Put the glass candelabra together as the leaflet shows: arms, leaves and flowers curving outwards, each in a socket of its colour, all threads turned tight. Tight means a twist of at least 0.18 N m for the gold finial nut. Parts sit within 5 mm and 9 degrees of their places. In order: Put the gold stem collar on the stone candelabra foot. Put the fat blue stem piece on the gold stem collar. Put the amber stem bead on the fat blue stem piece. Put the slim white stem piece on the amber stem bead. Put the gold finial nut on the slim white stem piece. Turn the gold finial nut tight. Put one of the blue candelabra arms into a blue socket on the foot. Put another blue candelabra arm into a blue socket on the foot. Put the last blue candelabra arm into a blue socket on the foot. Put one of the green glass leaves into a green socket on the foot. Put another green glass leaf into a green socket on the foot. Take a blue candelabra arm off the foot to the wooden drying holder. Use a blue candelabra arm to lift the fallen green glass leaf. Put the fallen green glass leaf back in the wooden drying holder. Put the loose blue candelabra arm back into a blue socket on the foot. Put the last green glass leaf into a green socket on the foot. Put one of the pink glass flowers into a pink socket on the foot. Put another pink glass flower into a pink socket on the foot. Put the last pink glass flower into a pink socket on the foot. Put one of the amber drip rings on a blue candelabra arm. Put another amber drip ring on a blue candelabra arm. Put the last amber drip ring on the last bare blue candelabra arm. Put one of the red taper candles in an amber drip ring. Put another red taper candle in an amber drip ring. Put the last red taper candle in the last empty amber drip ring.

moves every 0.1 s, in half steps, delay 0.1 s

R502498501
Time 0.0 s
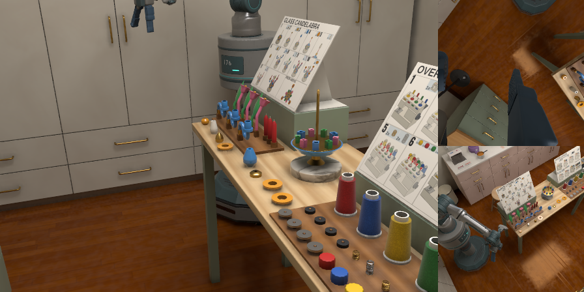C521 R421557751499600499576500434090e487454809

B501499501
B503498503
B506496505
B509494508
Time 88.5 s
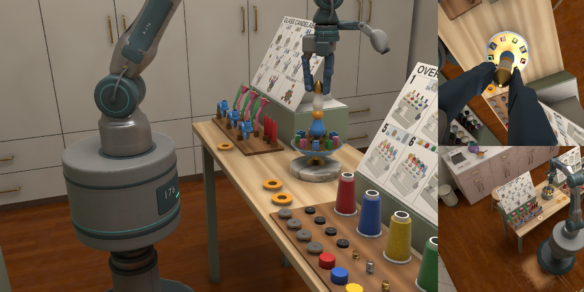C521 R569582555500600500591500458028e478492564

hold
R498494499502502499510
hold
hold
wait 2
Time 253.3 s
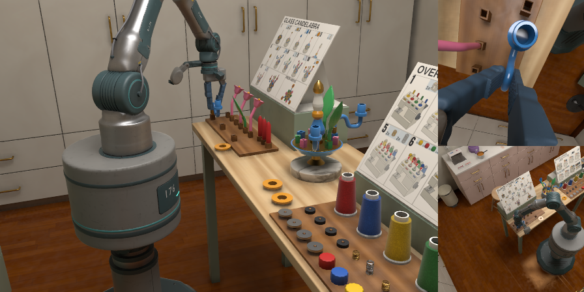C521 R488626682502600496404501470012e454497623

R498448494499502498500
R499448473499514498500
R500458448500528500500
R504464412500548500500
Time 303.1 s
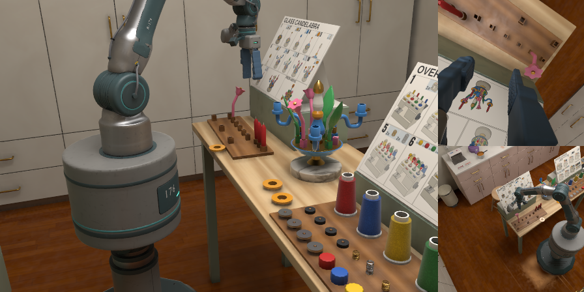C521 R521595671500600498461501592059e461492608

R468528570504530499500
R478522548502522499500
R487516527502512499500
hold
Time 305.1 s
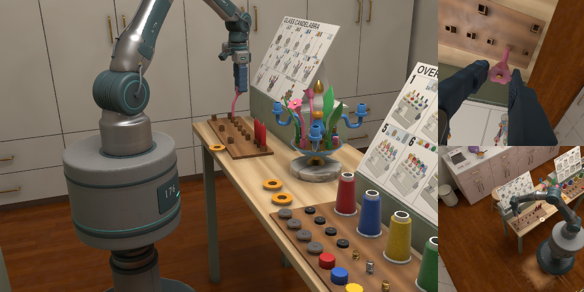C521 R516609681499600500477500597038e464497617

hold
R494496500501500496500
R490490501500500492500
R490478501
R496462499499502496500
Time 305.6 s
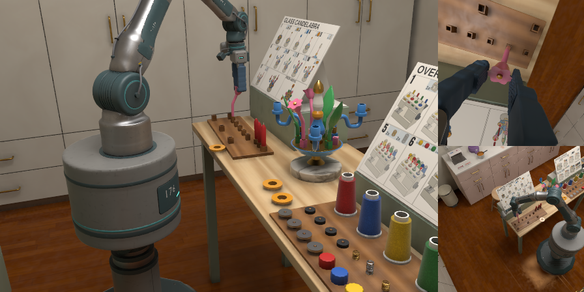C521 R515607682503600499477502597038e461496617

R501450498
R507442488
R524444460500504500500
R543446432500508500500
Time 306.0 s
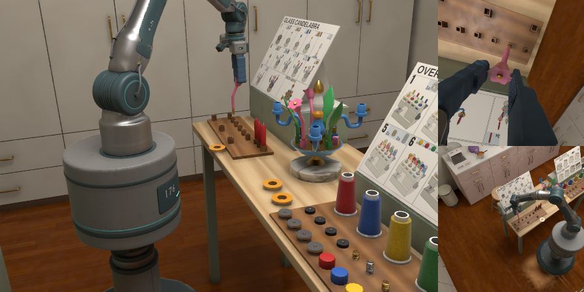C521 R517597679504600499479502598037e459493612

R557448409499510498500
R563448401498510499500
R566446398497510497500
R569446399497510497500
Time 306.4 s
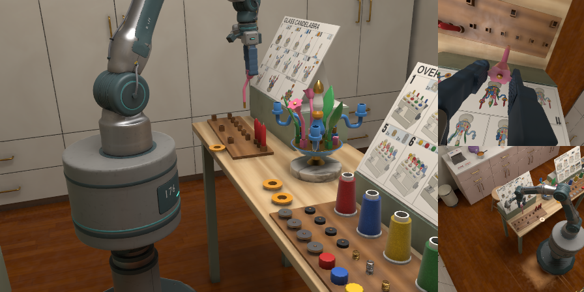C521 R530587660504600499486502599037e460488601

R569444399497510497500
R569442401497510497500
R570440403495510497500
R569436405495510497500
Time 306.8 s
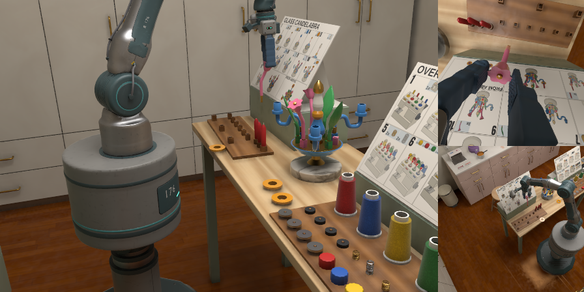C521 R542577642506600497492503600037e461487595

R569434407497510497500
R569432407496510495500
R569432407496508495500
R569432407494508495500
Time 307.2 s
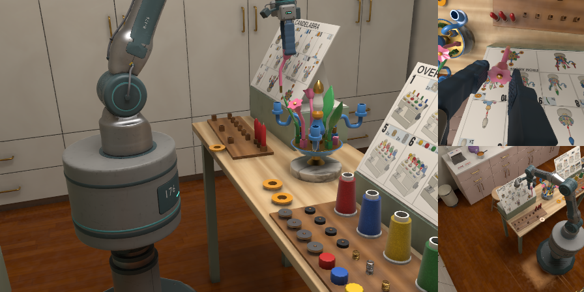C521 R558563620508600495499505600037e466487587

R568436403495506497500
R565440400495506497500
R561450393495506497500
R557462388495506497500
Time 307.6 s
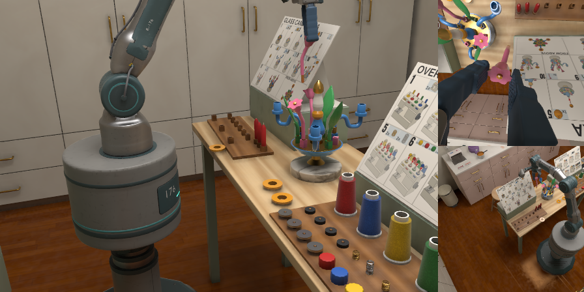C521 R572551600509599492504508600037e474490582

R549486382495508497500
R542508380498512499500
R535536382500516500500
R529556390502520501500
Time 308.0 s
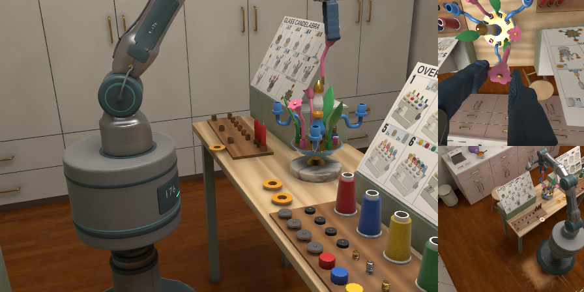C521 R582552576508599490512509599037e482494575

R521578400505526503500
R516588412507530504500
R511590428507530504500
R506582442507526502500
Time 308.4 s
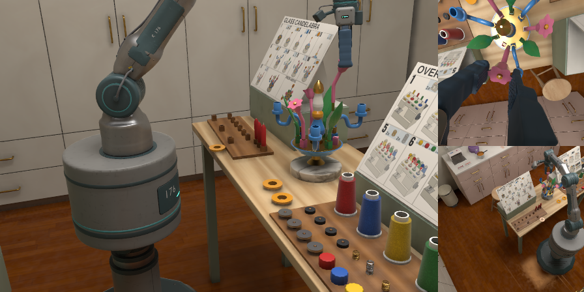C521 R586570558503600494530505595037e489499567

R504560462506520500500
R501538475504514499500
R499516488502508499500
R497504497
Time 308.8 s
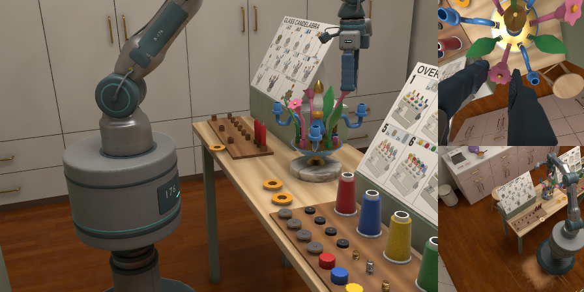C521 R587579552503600497540502591037e491501564

hold
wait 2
R499504498
R499512498
R499514498
